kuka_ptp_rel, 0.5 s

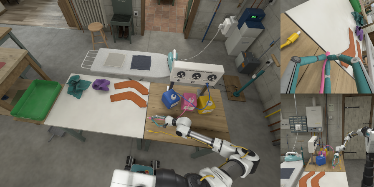R joints 52 59 -93 119 69 -17 43, 484 -36 58, 25 77 -59, 91 1 41, 4, tips 0 -9 199, 5 3 198, -8 6 199. Torso joints 455. Base. Camera 46 1 1146, 52 8 -85, 15 -99 0

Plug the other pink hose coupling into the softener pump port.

PTP_REL {A1 -1.41, A2 2.13, A3 2.35, A4 4.52, A5 -6.34, A6 -3.68, A7 6.32}
GRIP(0.0)
